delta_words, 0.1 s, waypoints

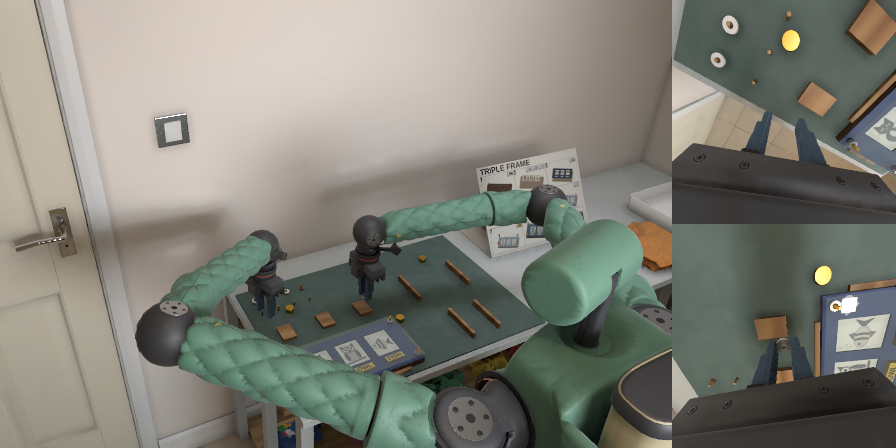R 98 1101 1385, -1 100 0, 55 1 -84, 18. L -177 1108 1316, 0 100 0, 72 0 -69, 33. Base. Camera 1188, 1 53 85, 100 -1 0

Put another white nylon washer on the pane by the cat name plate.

R right 61 down 3 near 38 tipnear 1 ccw 4 close 5 L left 28 down 3 away 69 ccw 3 B500500500
